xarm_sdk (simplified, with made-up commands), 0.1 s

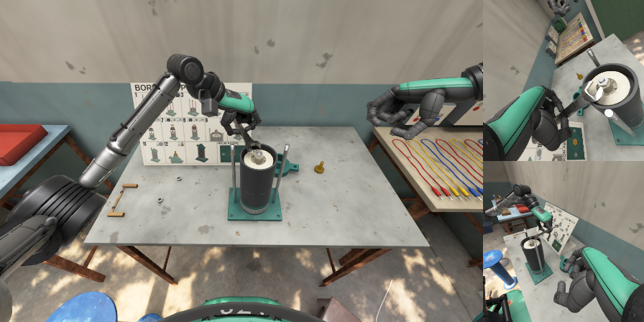R 404 -289 312, -31 45 -84, 82 57 1, 11, tips 18 28 106, 18 65 108, 7 43 74, -10 40 66, -22 40 59. L 513 -1 224, 10 -4 -99, -35 94 -7, 4, tips 18 -34 107, 18 -61 107, 6 -45 63, -10 -43 56, -22 -42 51. Base. Head 0 45. Camera 99 0 556, 68 0 -74, 0 -100 0
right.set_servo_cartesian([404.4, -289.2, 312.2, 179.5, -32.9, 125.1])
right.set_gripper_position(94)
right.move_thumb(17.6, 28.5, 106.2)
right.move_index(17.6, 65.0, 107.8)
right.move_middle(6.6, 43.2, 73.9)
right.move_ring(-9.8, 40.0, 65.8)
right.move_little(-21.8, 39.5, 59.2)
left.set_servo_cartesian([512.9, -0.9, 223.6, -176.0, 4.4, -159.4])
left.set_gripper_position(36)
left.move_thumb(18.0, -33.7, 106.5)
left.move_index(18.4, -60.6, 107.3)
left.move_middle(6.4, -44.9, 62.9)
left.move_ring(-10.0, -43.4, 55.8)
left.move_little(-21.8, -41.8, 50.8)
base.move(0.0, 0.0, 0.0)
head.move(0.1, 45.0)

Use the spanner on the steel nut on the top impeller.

right.set_servo_cartesian([404.1, -289.0, 312.4, 179.6, -32.8, 125.2])
right.set_gripper_position(95)
right.move_thumb(17.9, 28.8, 106.4)
right.move_middle(6.5, 43.2, 74.0)
right.move_ring(-9.9, 40.2, 65.4)
right.move_little(-21.4, 39.5, 58.6)
left.set_servo_cartesian([509.0, 10.1, 224.2, -176.0, 4.4, -153.6])
left.set_gripper_position(0)
left.move_thumb(18.8, -42.8, 102.3)
left.move_index(20.0, -50.8, 102.5)
left.move_middle(6.4, -44.6, 63.1)
left.move_ring(-10.1, -43.6, 55.6)
left.move_little(-21.2, -41.2, 51.5)
base.move(0.0, 0.2, 0.0)
head.move(0.0, 44.9)
